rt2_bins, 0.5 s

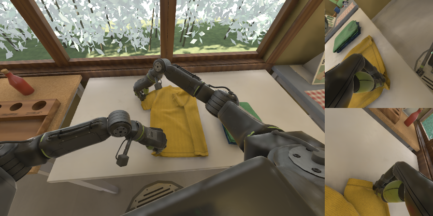R 576 -87 15, 0 2 -100, 31 95 2, 0, tips 13 46 123, 21 50 125, 3 48 125, -12 47 122, -28 49 109. L 278 -70 16, 0 -1 -100, 32 95 -1, 0, tips 13 -45 125, 21 -49 125, 4 -49 126, -13 -47 122, -27 -49 109. Base. Head -20 52. Camera 92 -26 547, 58 -21 -79, -34 -94 0

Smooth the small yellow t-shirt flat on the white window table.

0 134 128 144 128 128 128 255 128 128 128 128 128 128 128 128 128 128 128 128 128 128 128 128 127 136 128 128 128 255 128 128 128 128 128 128 128 128 128 128 128 128 128 128 128 128 128 128 128 128
